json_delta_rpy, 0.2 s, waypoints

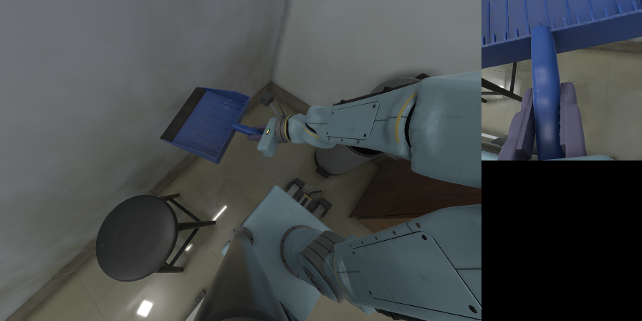R 205 365 673, -24 75 -62, 95 31 1, 21. Camera -18 222 1096, 27 24 -93, 67 -74 0

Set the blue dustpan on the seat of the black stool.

{"arm": {"position": {"x": -48.8, "y": 25.8, "z": -9.3}, "rotation": {"roll": 1.8, "pitch": 0.4, "yaw": 8.3}, "grip": 0.00}}
